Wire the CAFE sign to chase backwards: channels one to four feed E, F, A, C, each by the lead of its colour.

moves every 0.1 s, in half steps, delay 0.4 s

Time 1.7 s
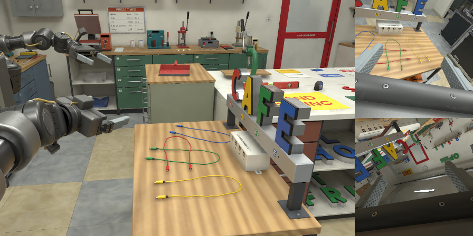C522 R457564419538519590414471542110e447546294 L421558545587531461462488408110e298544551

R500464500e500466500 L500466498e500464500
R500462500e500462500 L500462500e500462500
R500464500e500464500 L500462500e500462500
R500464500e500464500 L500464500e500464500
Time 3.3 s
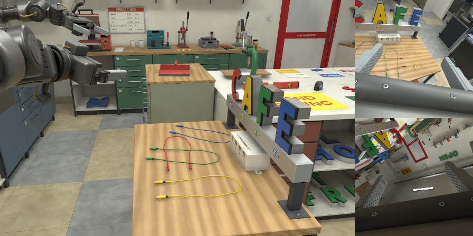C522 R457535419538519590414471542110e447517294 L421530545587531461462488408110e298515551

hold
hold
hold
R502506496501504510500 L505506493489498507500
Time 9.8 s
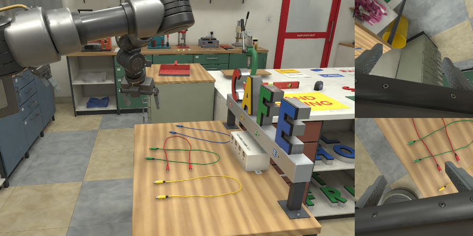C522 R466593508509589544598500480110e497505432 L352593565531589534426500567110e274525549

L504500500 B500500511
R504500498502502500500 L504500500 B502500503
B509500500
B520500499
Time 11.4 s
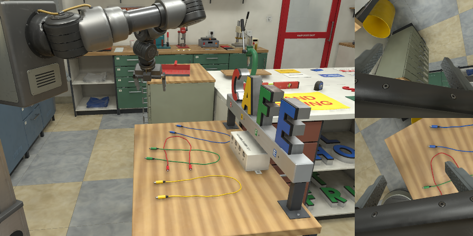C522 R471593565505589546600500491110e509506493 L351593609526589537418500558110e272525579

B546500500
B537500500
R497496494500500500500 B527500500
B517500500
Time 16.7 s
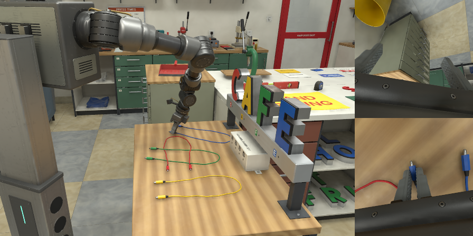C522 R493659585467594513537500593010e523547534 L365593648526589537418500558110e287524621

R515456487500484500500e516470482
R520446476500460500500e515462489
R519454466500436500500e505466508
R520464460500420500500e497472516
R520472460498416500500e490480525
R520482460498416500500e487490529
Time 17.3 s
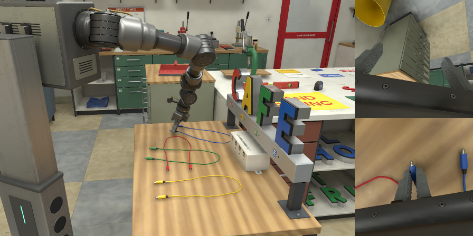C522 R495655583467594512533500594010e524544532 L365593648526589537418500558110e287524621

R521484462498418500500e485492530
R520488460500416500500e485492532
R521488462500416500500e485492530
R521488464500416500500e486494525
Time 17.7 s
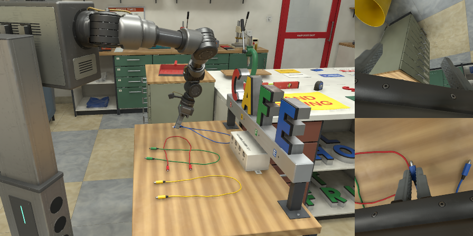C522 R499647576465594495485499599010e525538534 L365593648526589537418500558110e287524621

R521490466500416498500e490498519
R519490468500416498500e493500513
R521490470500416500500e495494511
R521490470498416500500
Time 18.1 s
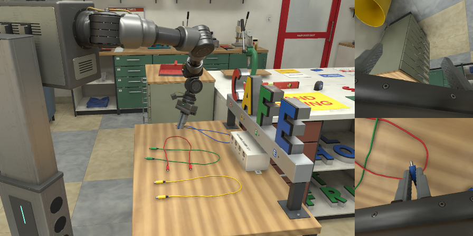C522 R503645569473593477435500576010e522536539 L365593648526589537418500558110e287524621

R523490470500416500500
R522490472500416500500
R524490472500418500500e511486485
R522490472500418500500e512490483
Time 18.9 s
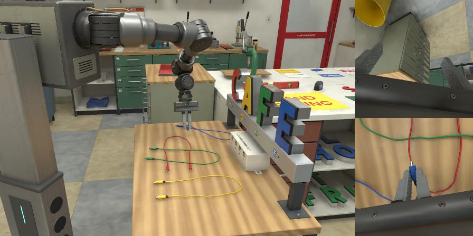C522 R512641558510594466404500473010e520532542 L365593648526589537418500558110e287524621

R522488472500418500500e527498443
R522488472500418500500e535506420
R523488466500418500500e535510402
R529488461500420500500e537504382
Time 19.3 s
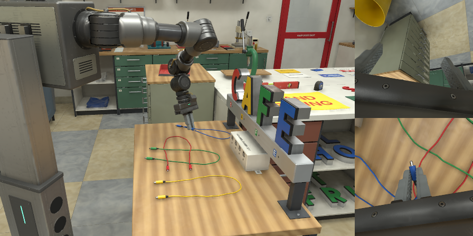C522 R517639552526594476433500426010e525530536 L365593648526589537418500558110e287524621

R532490457500428500500e534504366
R535496463500454500500e524502387
R531502471500478500500e511500425
R519504486e503502466
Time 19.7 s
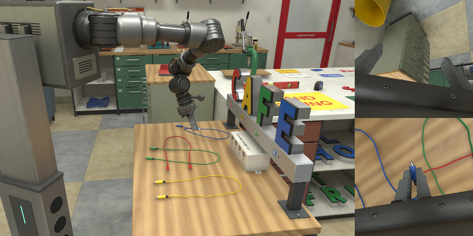C522 R521636547535594494482500402010e531530522 L365593648526589537418500558110e287524621

R508502497
hold
hold
hold
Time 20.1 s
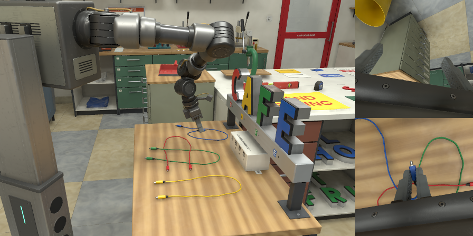C522 R528636540535594506516500401010e537531501 L365593647526589537418500558110e287524621

R500500498506514499500
R500500498512532501500
R498500500518552502500
R498500500524568504500
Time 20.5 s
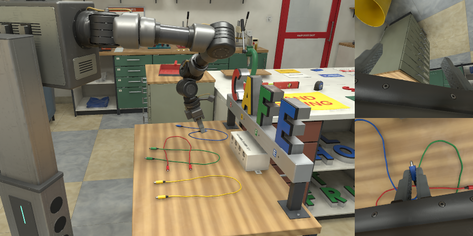C522 R529636540535593506517500401010e537531500 L365593648526589537418500558110e287524621

R500500502533588505500
R500500500539602504500
R500500500543610506500e499504494
R500500498543610506500
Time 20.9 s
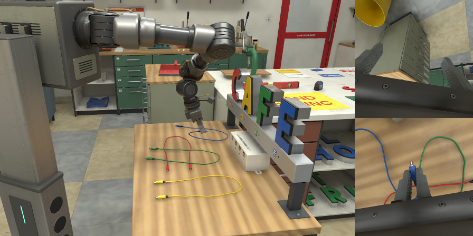C522 R529636539535593506498507400010e537532500 L365593648526589537418500558110e287524621

R500498500543610506500
R500498500543610504500
R500500500543612504500e498506500
R500500500541612506500
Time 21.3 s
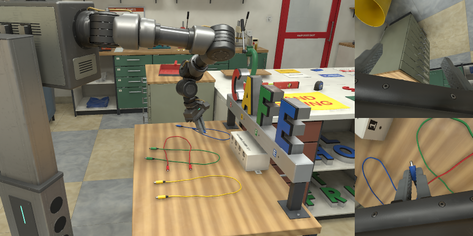C522 R529636540535593506439527426010e537533499 L365593648526589537418500558110e287524621

R500500500543612506500
R500500500541610506500
R498500498543612506500e500500498
R500498500543612506500
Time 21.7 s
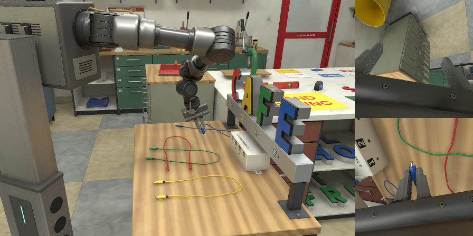C522 R529636539535593506407536496010e537534497 L365593648526589537418500558110e287524621

R502500500543612506500
R506500499543612506500
R510502499543612506500
R516500501545612508500
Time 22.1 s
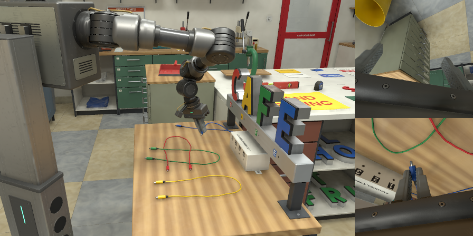C522 R529636540535594506431521569010e537535496 L365593648526589537418500558110e287524621

R520502500547612508500
R524502500547612510500e503496468
R526504498549612512500e501494466
R530504499549612512500
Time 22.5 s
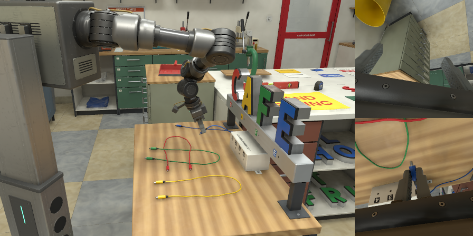C522 R530636540535593507497494600010e537536494 L365593648526589537418500558110e287524621

R532506499551612513500
R532508499552612515500
R532512497552612517500
R530512497550610520500
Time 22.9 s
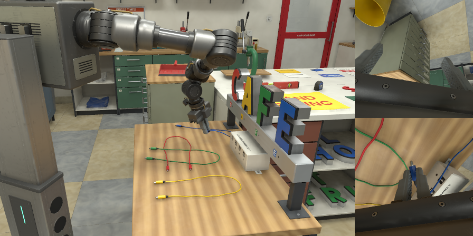C522 R534637540534593510566469568010e537536489 L365593648526589537418500558110e287524621

R528514497550610521500
R528514499550608523500
R526518498546598522500e499496484
R524518498542588522500e497500490
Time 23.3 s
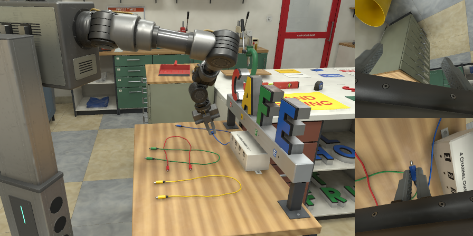C522 R541638540534593516594467492010e537536482 L365593648526589537418500558110e287524621

R522520498536574519500
R520522498532562517500
R518522500523546514500
R516520499515534511500
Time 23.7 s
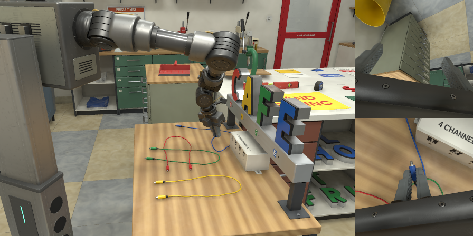C522 R546641540533592522565495425010e537536477 L365593648526589537418500558110e287524621

R512518501509522507500
R510518499504514504500
R508516499
R506514499502502500500
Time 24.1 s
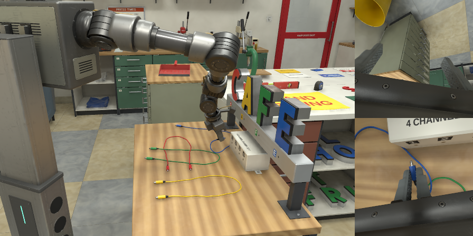C522 R550646539532591527526519405010e536537475 L365593648526589537418500558110e287524621

R504510500
R504506500
hold
hold
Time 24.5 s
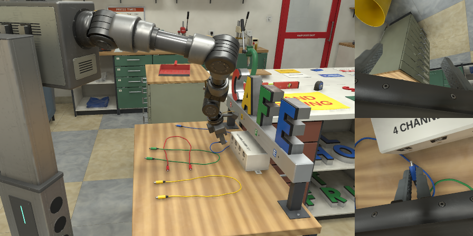C522 R553649540532591527515524404010e536539477 L365593648526589537418500558110e287524621

hold
R508500501500502500500
R516500503
R520500502
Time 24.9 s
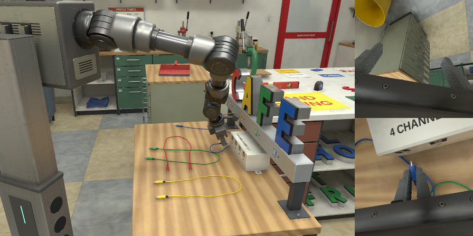C522 R553651540532591528515524404010e536540477 L365593648526589537418500558110e287524621

R520500502
R522500502
R524500504
R526500504
R530500503
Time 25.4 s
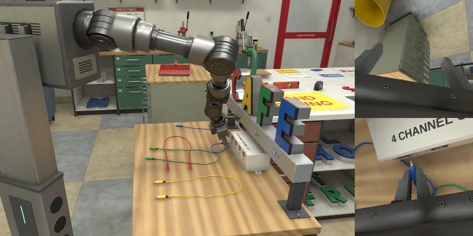C522 R556651540532591528514524404010e536540478 L365593648526589537418500558110e287524621

R530500503500502496500
hold
hold
hold
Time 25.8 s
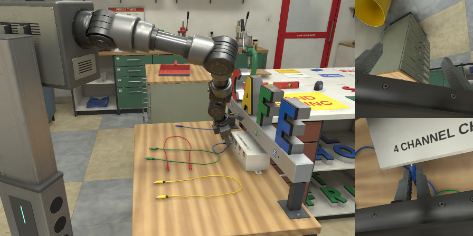C522 R558651540531591527514524404010e536541479 L365593648527589537418500558110e287524621

R512500501
R504500500
R500500500
R496500500
hold
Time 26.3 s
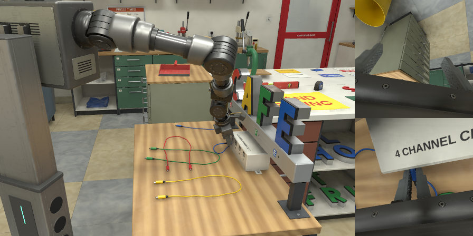C522 R560651541530592527514524404010e536541479 L365593648527589537418500558110e287524621

hold
R498500500
R500500500500500500518
hold
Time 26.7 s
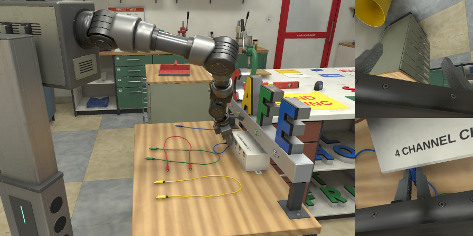C522 R560651541532591527514524404010e536541479 L365593648526589537418500558110e287524621

hold
hold
hold
hold
hold
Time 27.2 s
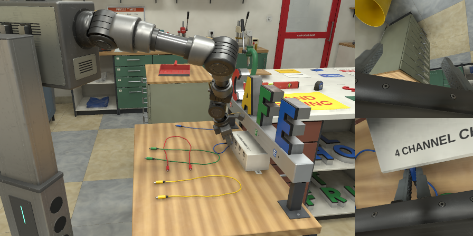C522 R560651541533591527514524404010e536541479 L365593648526589537418500558110e287524621

hold
R484476499500498500500
R462452501498494500500
R436428522496482498500
R414420546494466497500
R402418575493452495500
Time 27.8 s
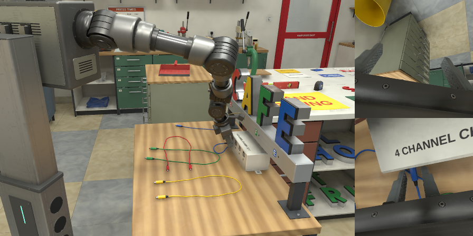C522 R560651541533591527514524404028e536541479 L365593648526589537418500558110e287524621

R400426590491444495500e508488545
R401436600489438495500
R403438603489434493500
R401440603491430491500
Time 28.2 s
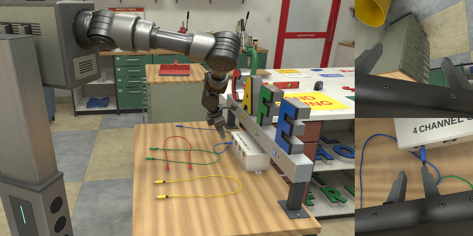C522 R549639544530591529525522406028e536536475 L365593648526589537418500558110e287524621

R401438602493430489500
R401438600495432488500e494488605
R401438602495434488500e489478616
R403440601495440490500
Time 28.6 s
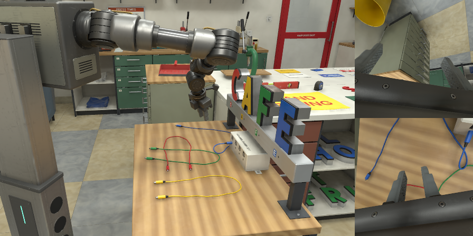C522 R529626562522591534561515422028e537535486 L365593648526589537418500558110e287524621

R405440601497446490500
R412444590499458492500
R423450579499468494500
R441462558500482498500
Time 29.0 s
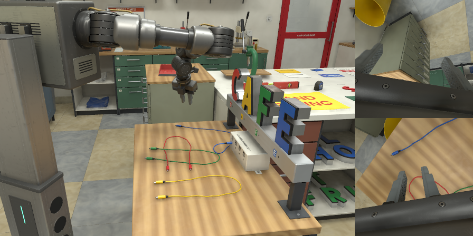C522 R509613581512591539591506458028e536533506 L365593648526589537418500558110e287524621

R461474540
R480488520
hold
hold
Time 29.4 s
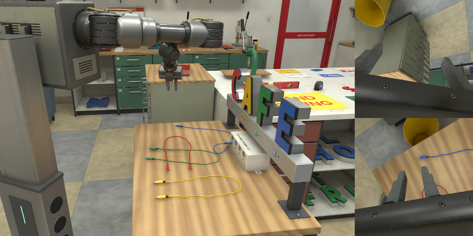C522 R491603598505592540599500488028e529528528 L365593648526589537418500558110e287524621

hold
hold
B500500499
B500500495
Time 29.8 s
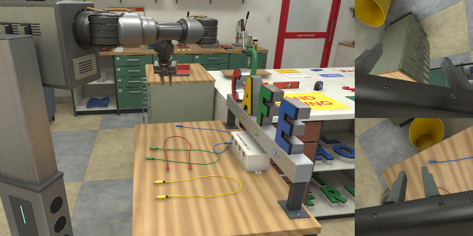C522 R485599603504592540600500491028e526527534 L365593648526589537418500558110e287524621

B500500488
B500500481
B500500474
R504500498 B500500468
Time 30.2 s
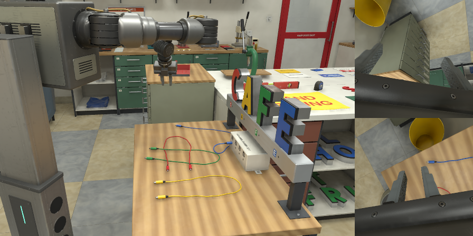C522 R485599603504591540600500490028e526527534 L365593648526589537418500558110e287524621

L504500500 B500500462
B500500457
R500500498 B500500451
B500500446
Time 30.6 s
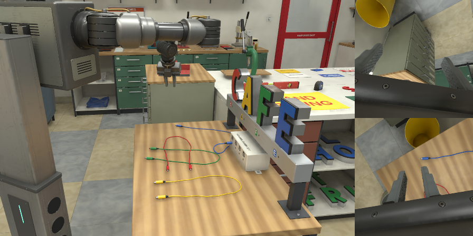C522 R492599597506591540599500484028e528527527 L375593648529589535422500563110e294524625

B500500441
R502500498 L502498498 B500500437
B500500432
B500500428
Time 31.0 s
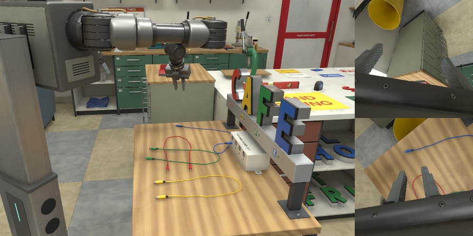C522 R504599581511591539596500472028e531527508 L395594647533589531431500572110e311524635

R500498498 B500500425
B500500421
B500500418
R500500498 L500500498 B500500415
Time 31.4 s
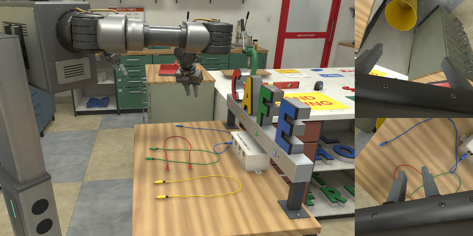C522 R519599555518591536589500454028e531527479 L424593641538589524446500584110e338524644

B500500413
B500500412
L500498498 B500500411
B500500410
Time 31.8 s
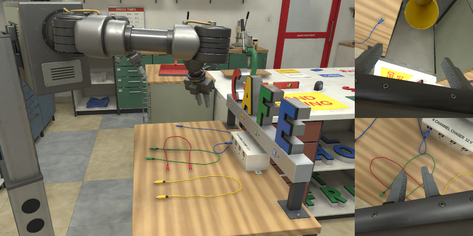C522 R529599521526591531576500435028e524527445 L456593626543589515466500594110e372524649

B500500412
B500500411
B500500412
B500500413
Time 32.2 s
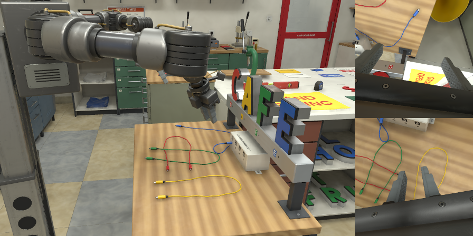C522 R531599481533591523557500418028e506527409 L487593601545589504491500600110e412524645

B500500415
B500500417
B500500421
B500500424
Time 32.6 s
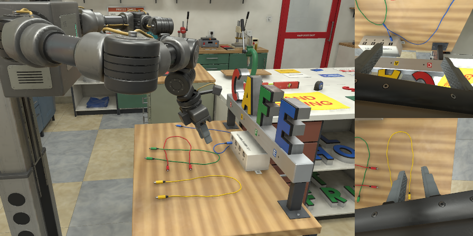C522 R522599442538591514535500406028e481527379 L511593570545589492517500599110e449524631

B500500427
B500500432
B500500436
L498500502 B500500440
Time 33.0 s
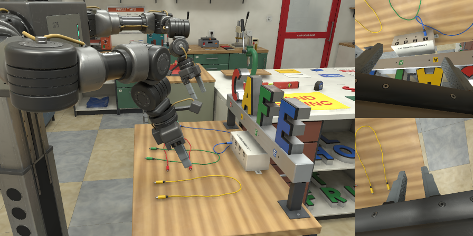C522 R506599409540591505511500401028e450527357 L525593536541589482540500592110e480524610

R500500502 B500500446
B500500451
B500500457
B500500462
